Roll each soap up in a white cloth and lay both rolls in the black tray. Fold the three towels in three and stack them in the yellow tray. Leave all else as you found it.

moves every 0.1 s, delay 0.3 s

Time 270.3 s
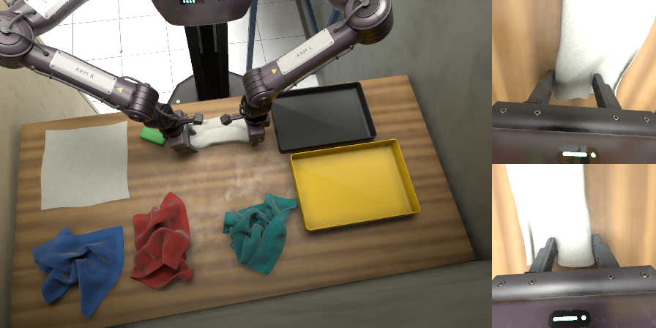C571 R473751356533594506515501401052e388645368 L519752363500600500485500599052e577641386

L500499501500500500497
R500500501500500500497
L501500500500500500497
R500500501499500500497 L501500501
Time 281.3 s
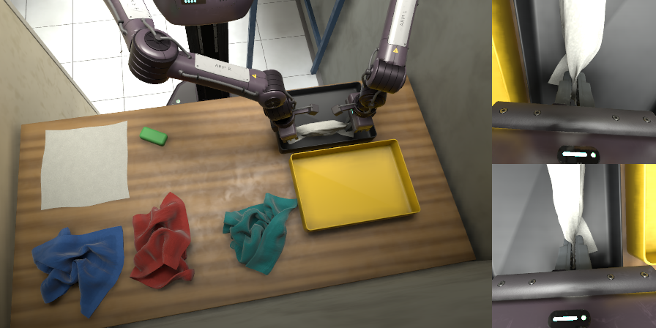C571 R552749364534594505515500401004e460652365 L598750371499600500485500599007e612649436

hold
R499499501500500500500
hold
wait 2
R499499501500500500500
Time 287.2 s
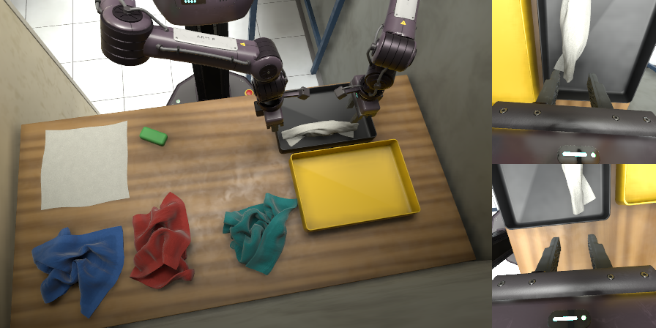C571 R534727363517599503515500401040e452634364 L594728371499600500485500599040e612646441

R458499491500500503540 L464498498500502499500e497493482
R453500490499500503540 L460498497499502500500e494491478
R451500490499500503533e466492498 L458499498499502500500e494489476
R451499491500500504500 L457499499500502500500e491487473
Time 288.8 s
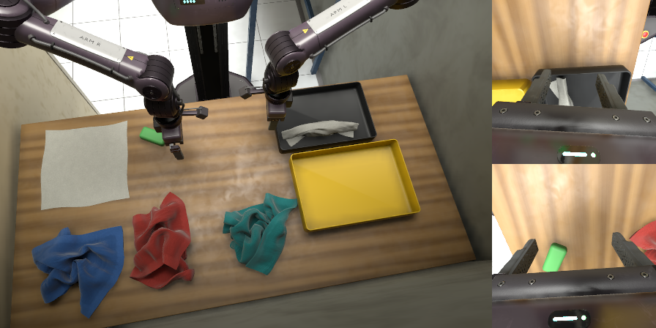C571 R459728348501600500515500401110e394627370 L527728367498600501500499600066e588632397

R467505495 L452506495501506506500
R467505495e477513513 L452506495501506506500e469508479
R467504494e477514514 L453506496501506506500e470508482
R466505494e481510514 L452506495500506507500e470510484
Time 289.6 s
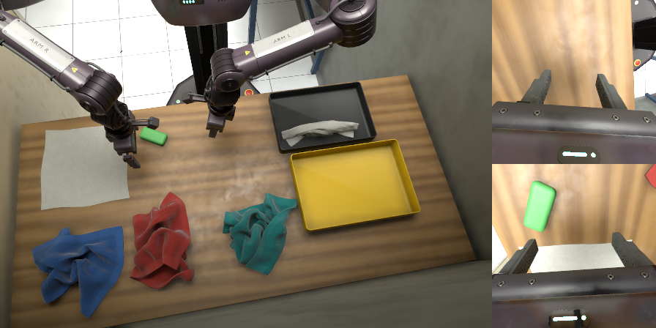C571 R430733343501600500515500401110e374634382 L486734363483598507516496599066e565638381

R467505495 L453506495499506507500
R467506496 L454506496500505506500
R471503495 L458504496500504506500
R476502496 L465504497499504505500
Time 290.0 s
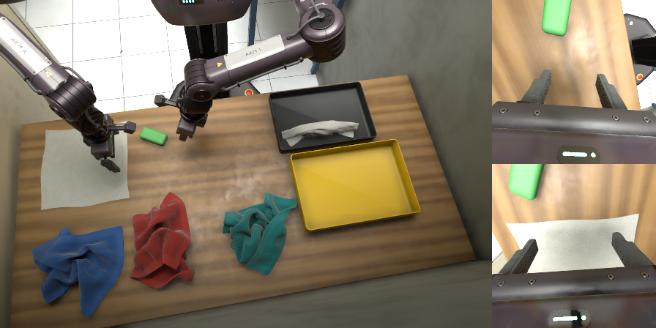C571 R416735340501600500515500401110e367638389 L465737361474596510525497597066e550645376

R484501498 L476503498499503504500
R490500499 L486501499
R496500500 L495500500
L499499501500500501500
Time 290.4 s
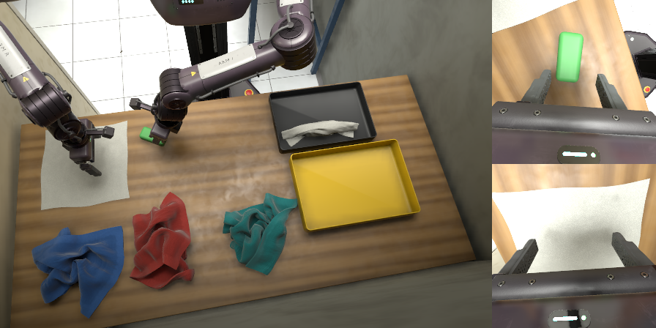C571 R401737338501600500515500401110e362642395 L444740359466593512533499594066e534651374

hold
hold
hold
hold
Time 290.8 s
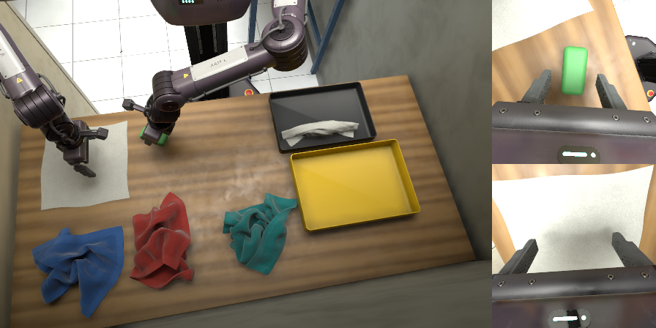C571 R399738338500600500515500401110e362642396 L441740359465593513534500594066e533651375

R502498501 L503500501
R503498501
hold
hold
hold
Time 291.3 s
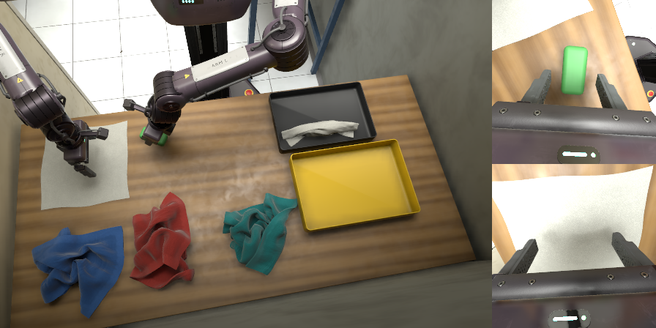C571 R400738338500600500515500401110e362642396 L442740359465593513534500594066e534651374

L500501502
L499504502
L498508502
L497512502
L497514502
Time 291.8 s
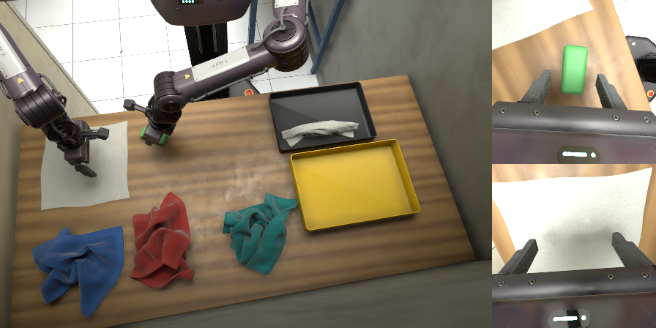C571 R400738338500600500515500401110e362642396 L442740359465593513534500594066e534652374

L497513502
L499512501e493505501
L499509501e493501501
L500505501e496503501
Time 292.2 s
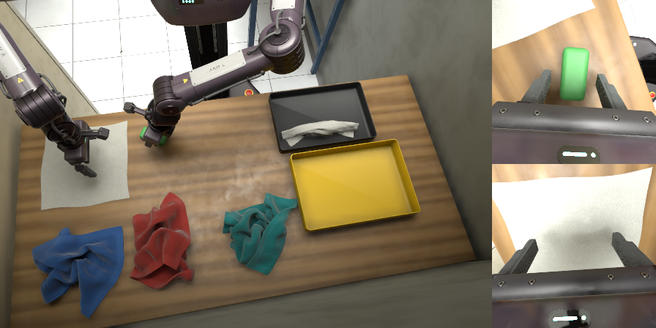C571 R400738338500600500515500401110e362642396 L440746360465593513534500594066e531655375

L500503502
L501501501
hold
L501499501
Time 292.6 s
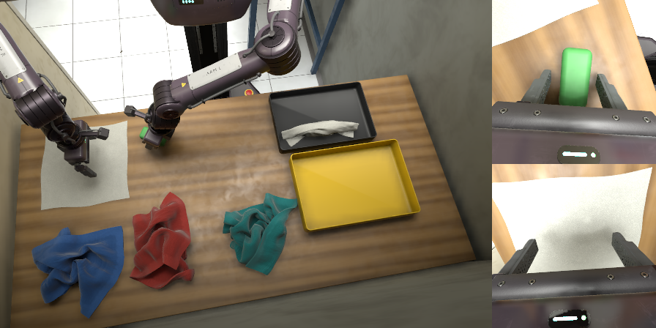C571 R400738338500600500515500401110e362642396 L440750360465593513534500594066e530657375

hold
L501499501500500500495
hold
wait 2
L501499502500500500495
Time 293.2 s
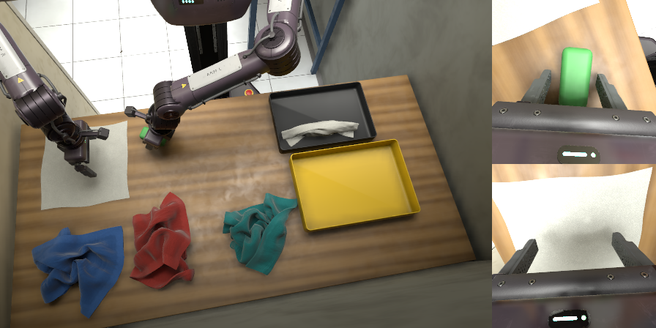C571 R400738338500600500515500401110e362642396 L440751360465593513534500594066e530657375

hold
L501499501499500500495
hold
L501500501500500500495
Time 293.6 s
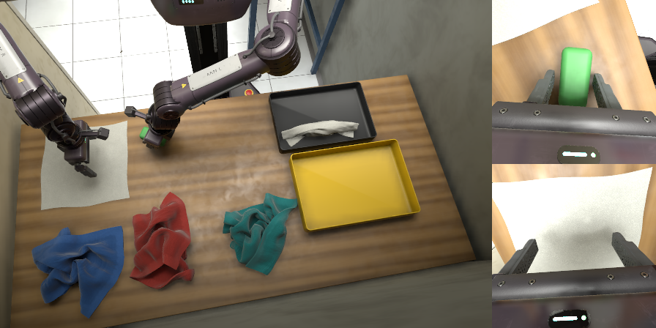C571 R400738338500600500515500401110e362642396 L440750360465593513534500594056e530657375

hold
L500499501500500500495
hold
L501499501500500500495
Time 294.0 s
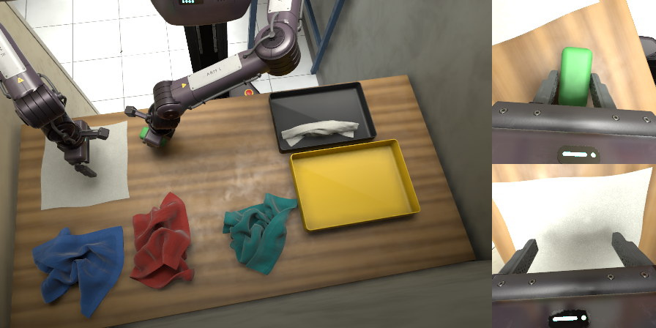C571 R400738338500600500515500401110e362642396 L440751360465593513534500594046e529657375

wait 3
R501500502 L501496502
L501492501
R502500502 L503486501
R504501502 L505481501
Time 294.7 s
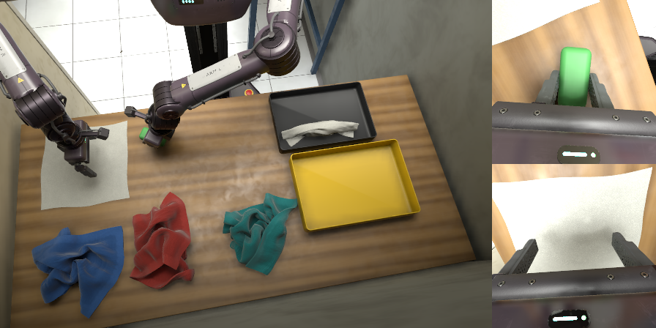C571 R400738338500600500515500401110e362642396 L440751360465593513534500594041e529657375

R506502502 L512479502500499500500
R507503503e502503496 L519480503500497500500
R508504503e502506495 L529484505500495500500
R510505504e503504494 L537488507500493500500
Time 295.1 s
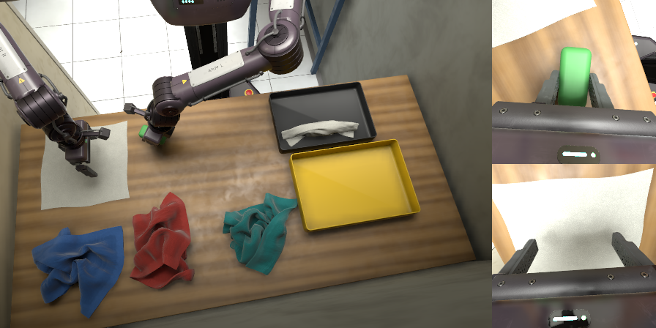C571 R401739338500600500515500401110e362642395 L441744360465593512533500594041e534653374

R511505504e505498493 L544492507500492500500
R512505504e505499492 L546494508500492500500e545496510
R512504503 L546493508500492500500e545493512
R511505504 L546493508500491500500e544493516
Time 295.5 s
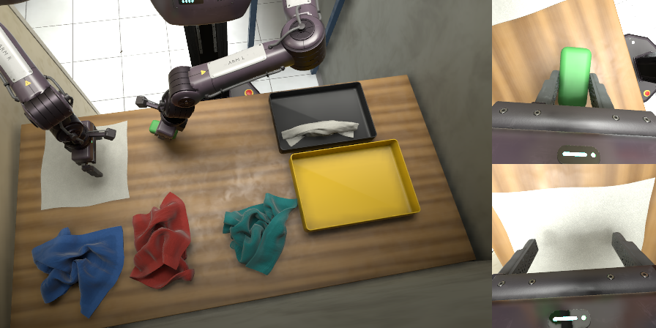C571 R404741339500600500515500401110e363644394 L453738361465593509526500597041e546650375

R510506504 L546494508500491500500
R511505504 L545493508500492500500
R511504503 L546493508500492500500
R510505503 L546494508501492500500
